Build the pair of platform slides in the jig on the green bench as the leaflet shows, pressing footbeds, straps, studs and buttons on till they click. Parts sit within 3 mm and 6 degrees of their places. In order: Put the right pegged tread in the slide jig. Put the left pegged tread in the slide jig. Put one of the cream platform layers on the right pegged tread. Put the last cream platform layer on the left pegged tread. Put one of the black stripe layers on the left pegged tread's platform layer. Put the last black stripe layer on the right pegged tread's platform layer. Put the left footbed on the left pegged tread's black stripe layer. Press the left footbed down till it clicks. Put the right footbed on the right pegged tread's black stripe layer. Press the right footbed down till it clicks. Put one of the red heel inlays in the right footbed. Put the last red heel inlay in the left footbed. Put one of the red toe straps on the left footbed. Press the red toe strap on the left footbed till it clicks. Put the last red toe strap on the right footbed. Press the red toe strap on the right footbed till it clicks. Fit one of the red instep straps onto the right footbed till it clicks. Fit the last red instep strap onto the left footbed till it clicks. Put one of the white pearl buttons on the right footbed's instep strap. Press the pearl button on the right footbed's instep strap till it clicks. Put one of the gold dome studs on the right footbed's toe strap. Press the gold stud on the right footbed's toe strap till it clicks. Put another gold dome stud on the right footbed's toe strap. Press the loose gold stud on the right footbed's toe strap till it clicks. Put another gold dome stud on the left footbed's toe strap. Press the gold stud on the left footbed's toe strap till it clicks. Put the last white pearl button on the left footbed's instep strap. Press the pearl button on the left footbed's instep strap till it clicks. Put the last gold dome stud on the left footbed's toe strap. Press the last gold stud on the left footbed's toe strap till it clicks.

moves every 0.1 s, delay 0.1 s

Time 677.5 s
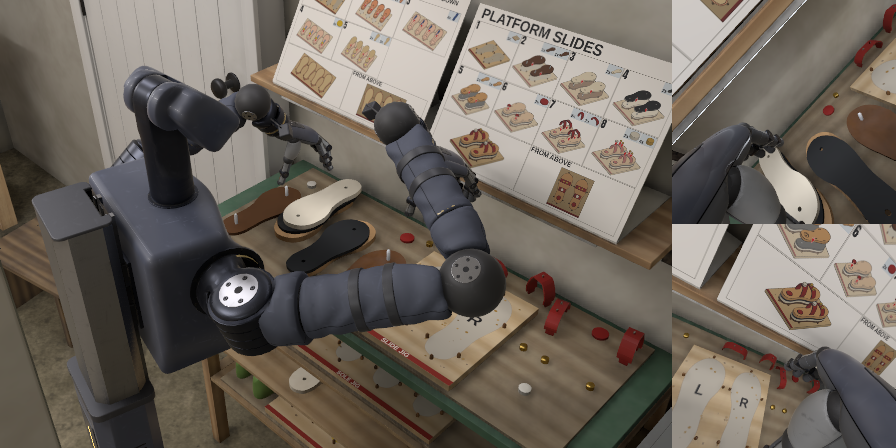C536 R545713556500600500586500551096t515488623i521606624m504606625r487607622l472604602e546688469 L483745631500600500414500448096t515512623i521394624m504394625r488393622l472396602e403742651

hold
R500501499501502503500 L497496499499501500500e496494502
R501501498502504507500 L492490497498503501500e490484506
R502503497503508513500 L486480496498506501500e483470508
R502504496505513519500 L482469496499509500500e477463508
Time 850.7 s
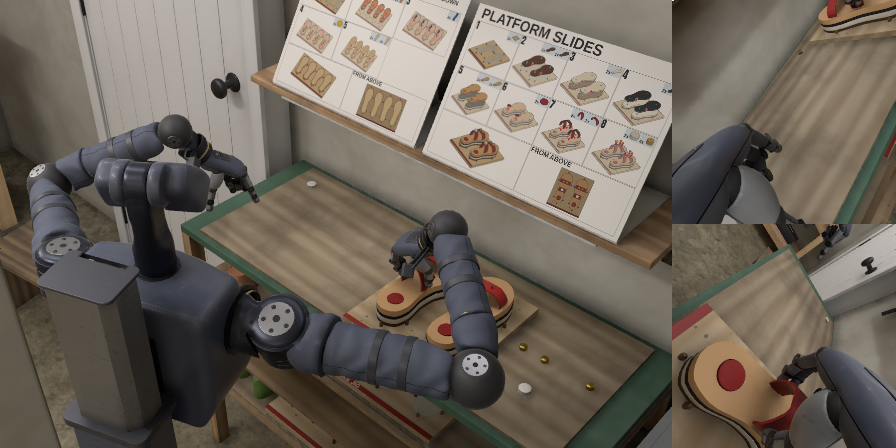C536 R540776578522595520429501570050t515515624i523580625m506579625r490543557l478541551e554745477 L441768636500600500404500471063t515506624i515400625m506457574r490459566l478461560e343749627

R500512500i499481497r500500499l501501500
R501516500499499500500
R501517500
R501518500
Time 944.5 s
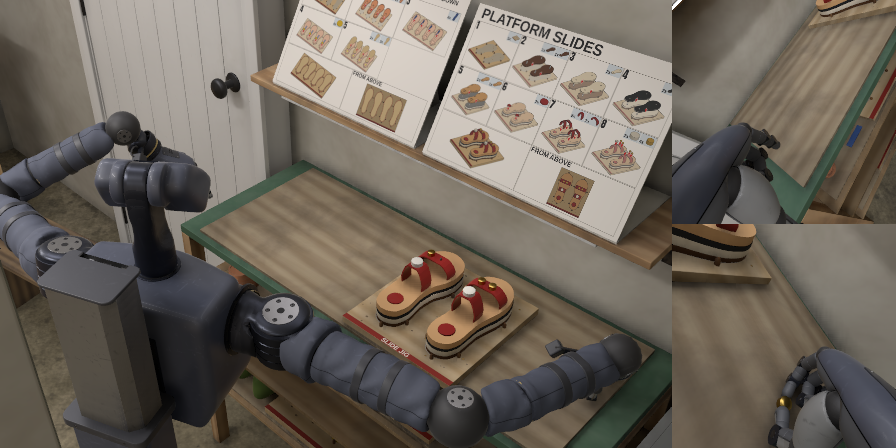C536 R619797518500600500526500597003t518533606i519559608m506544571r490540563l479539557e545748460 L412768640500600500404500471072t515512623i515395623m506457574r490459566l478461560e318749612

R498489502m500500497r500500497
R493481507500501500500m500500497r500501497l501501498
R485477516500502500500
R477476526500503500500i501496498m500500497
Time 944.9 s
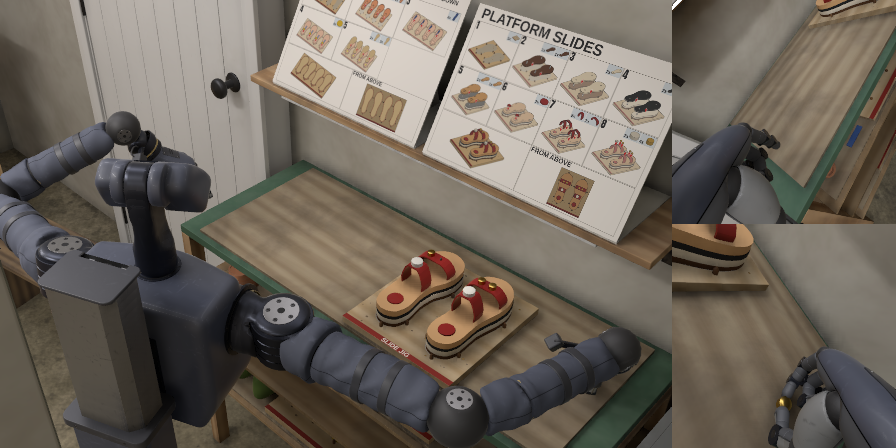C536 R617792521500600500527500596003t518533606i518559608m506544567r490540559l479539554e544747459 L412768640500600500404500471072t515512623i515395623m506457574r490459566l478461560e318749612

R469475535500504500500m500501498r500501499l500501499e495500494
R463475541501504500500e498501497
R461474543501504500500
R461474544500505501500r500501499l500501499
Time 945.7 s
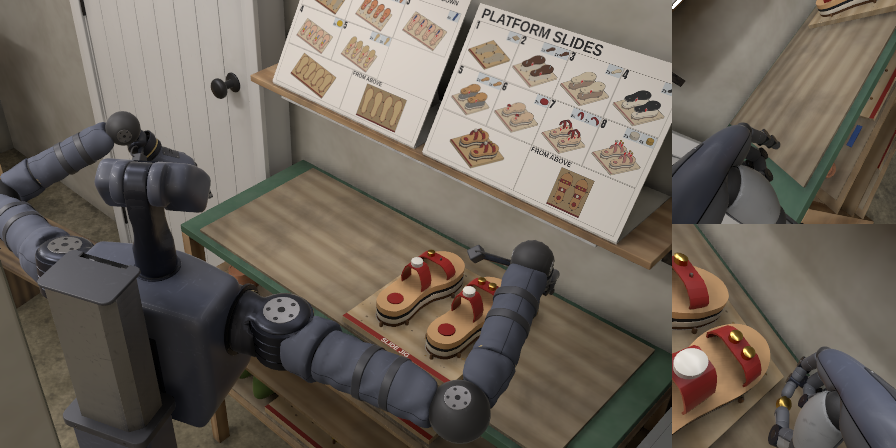C536 R586771556501600501539499592004t518533606i519559608m506545565r490542557l479542552e548745464 L412768640500600500404500471072t515512623i515395623m506457574r490459566l478461560e318749612

R461488540500504501500
R461492540500504500500
R459495540500504500500
R461496538500504501500
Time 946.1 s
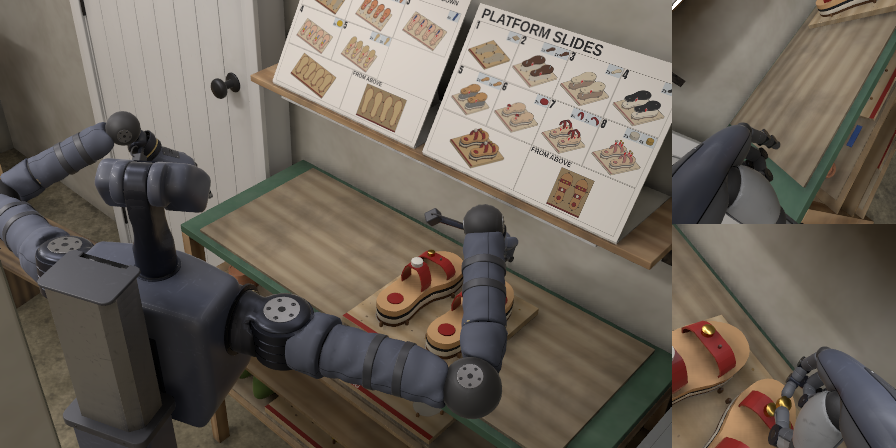C536 R569766574501600501545499589004t518533606i519559608m506545565r490542557l479542552e554744478 L412768640500600500404500471072t515512623i515395623m506457574r490459566l478461560e318749612

R467497533500504501500
R475500525
R484505516499501500500e503497518
R492506508
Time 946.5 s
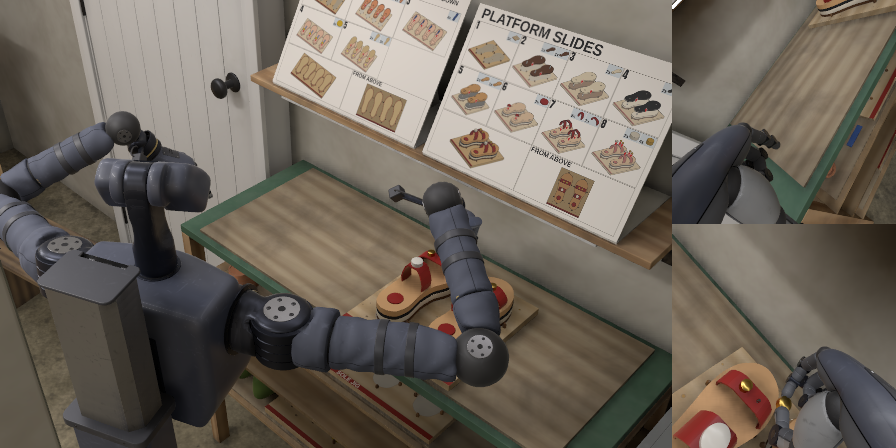C536 R556766587500600500549500587004t518533606i519559608m506545565r490542557l479542552e558743490 L412768640500600500404500471072t515512623i515395623m506457574r490459566l478461560e318749612

R497503502
hold
hold
hold
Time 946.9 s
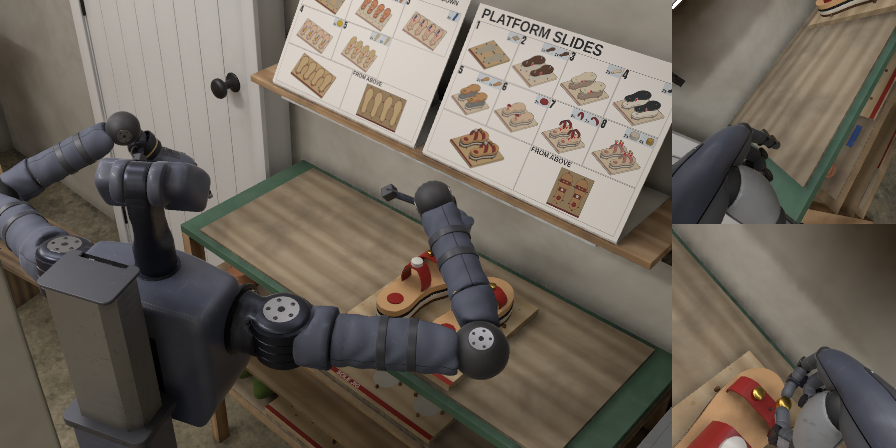C536 R554767588500600500549500587004t518533606i519559608m506545565r490542557l479542552e558743491 L412768640500600500404500471072t515512623i515395623m506457574r490459566l478461560e318749612

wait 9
Rt500503499i501495497
hold
hold
hold
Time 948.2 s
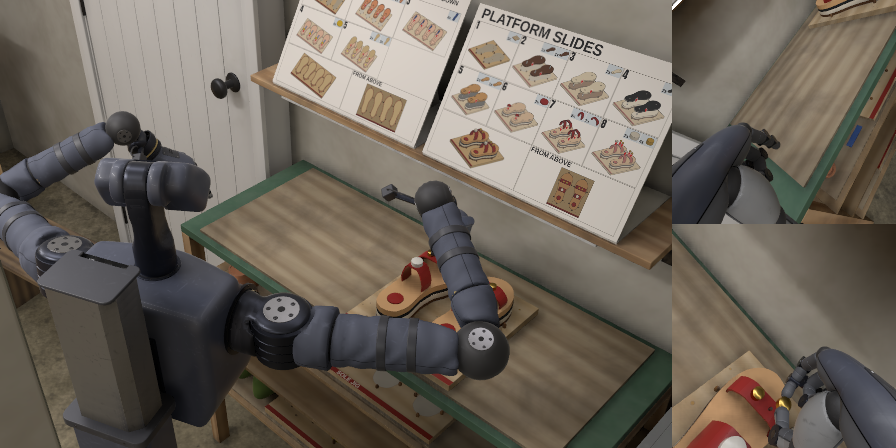C536 R554767588500600500549500587004t518533607i519558608m506545565r490542557l479542552e558743491 L412768640500600500404500471072t515512623i515395623m506457574r490459566l478461560e318749612

hold
hold
hold
hold
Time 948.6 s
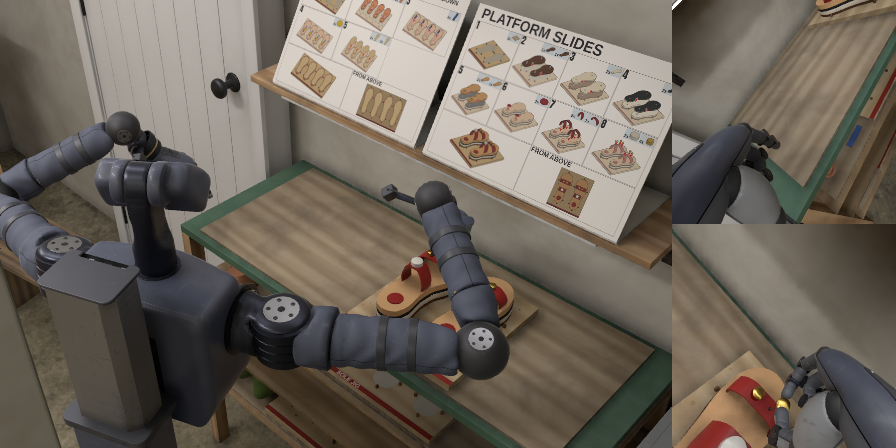C536 R554767588500600500549500587004t518532607i519558607m506545565r490542557l479542552e558743491 L412768640500600500404500471072t515512623i515395623m506457574r490459566l478461560e318749612

hold
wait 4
R500505501
R500511501500501500500
R500512500i500497499
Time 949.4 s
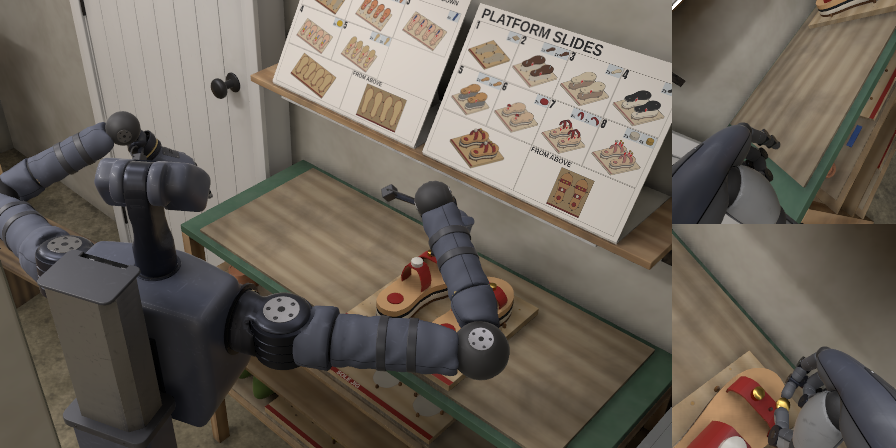C536 R554769588500600500549500587004t518532607i519558607m506545565r490542557l479542552e558744490 L412768640500600500404500471072t515512623i515395623m506457574r490459566l478461560e318749612

R500509500
R500507500
R500505500
R500504500
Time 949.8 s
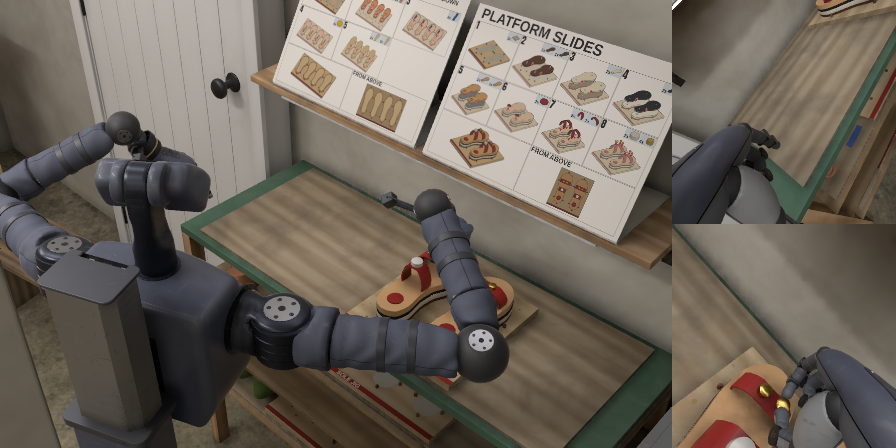C536 R554772588500600500550500587004t518532607i518558607m507545565r490542557l479542552e558744490 L412768640500600500404500471072t515512623i515395623m506457574r490459566l478461560e318749612

R500503500
R500503499
hold
R500501500
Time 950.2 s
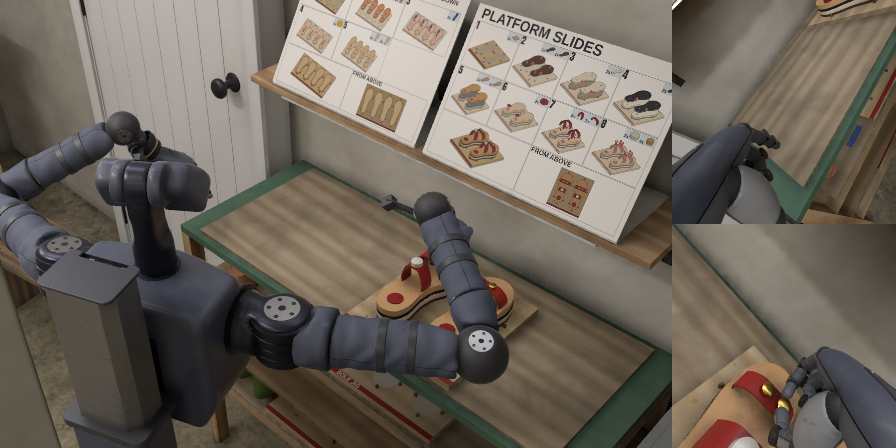C536 R554774588500600500550500587004t518533607i518558608m507545565r490542557l479542552e557744489 L412768640500600500404500471072t515512623i515395623m506457574r490459566l478461560e318749612

hold
hold
hold
hold
Ri500497499
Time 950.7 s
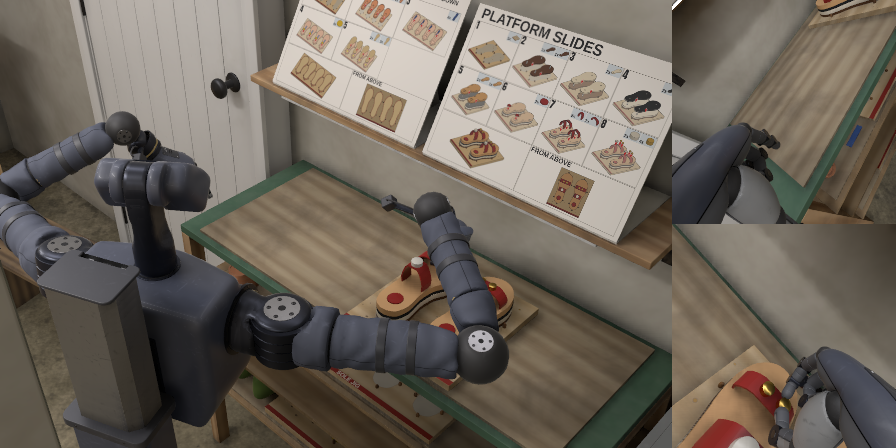C536 R554774588500600500550500587004t518533607i518558608m507545565r490542557l479542552e557744489 L412768640500600500404500471072t515512623i515395623m506457574r490459566l478461560e318749612

R500500500t500501500i500499500
Rt500499500i500501500
R500499500t500497500i500502499
R500497500t500497501i500503500
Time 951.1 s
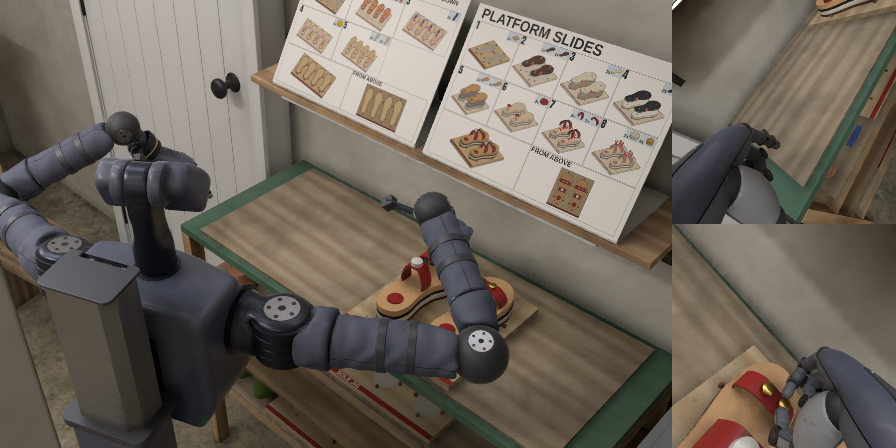C536 R554774588500600500550500587005t517532607i518559608m507545565r490542557l479542552e557744489 L412768640500600500404500471072t515512623i515395623m506457574r490459566l478461560e318749612

R500495501t500499500i499504500m500499503r500500502l500499501
R503496505m500499505r500499504l500500503
R505497509t500501499m500499507l500498505
R504500508m500500506l500499504
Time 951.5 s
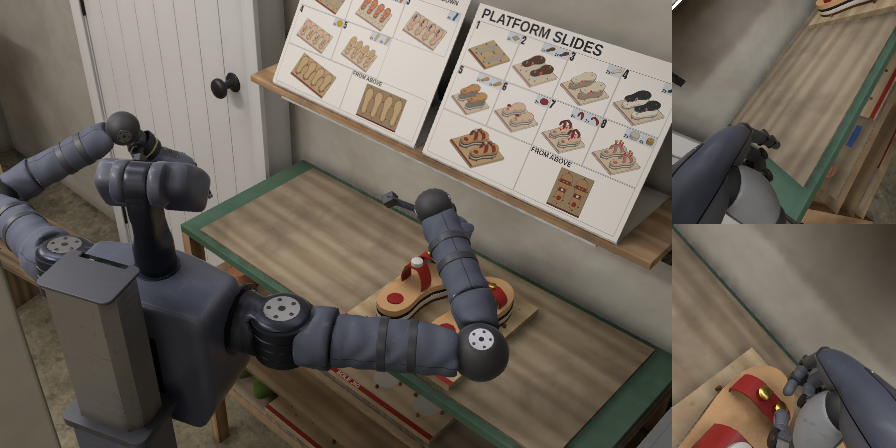C536 R556772590500600500550500587008t518531607i518563608m507544569r490541561l478541555e558744492 L412768640500600500404500471072t515512623i515395623m506457574r490459566l478461560e318749612

R503502505m500500504r500500502l500500503
R502504502r500500502l500500502
R500506501m500500502
R500508500r500500502
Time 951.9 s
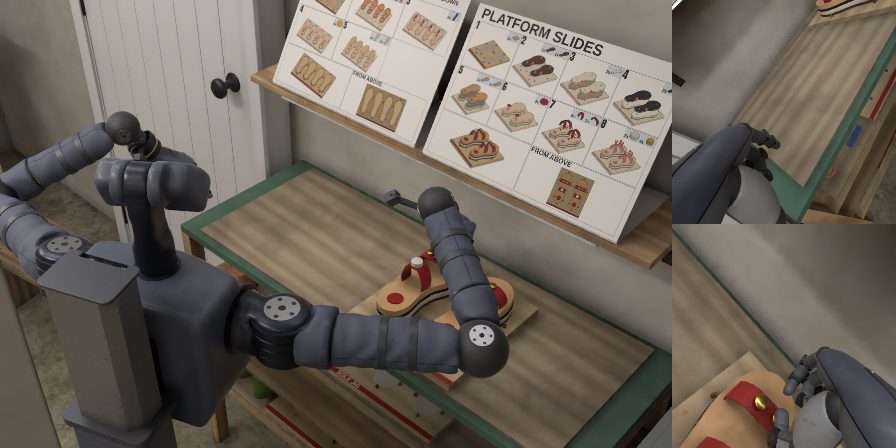C536 R556773591500600500550500587007t517531606i518563608m507543573r490541563l478540558e558744493 L412768640500600500404500471072t515512623i515395623m506457574r490459566l478461560e318749612

R500511500r500500502l501500501
R500514500
R501517500r500500502l500499501
R502516501t501498504r500499501l500499501
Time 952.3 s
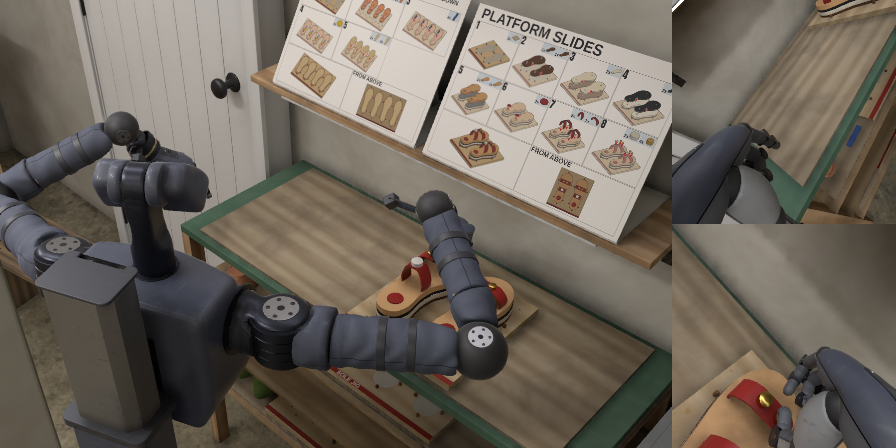C536 R556774591500600501550499587005t517533602i518563608m507543574r490541565l479540559e558745492 L412768640500600500404500471072t515512623i515395623m506457574r490459566l478461560e318749612

hold
R502509502t501496507
R502503502
R502498502t502495507
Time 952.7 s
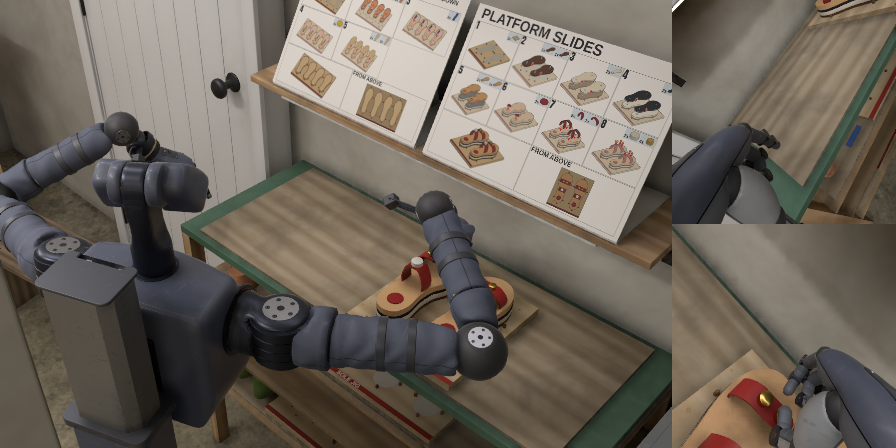C536 R556774591500600500550500587006t517533605i518563608m507543574r490540566l479539560e558745492 L412768640500600500404500471072t515512623i515395623m506457574r490459566l478461560e318749612

R501495501
R500496500
hold
hold
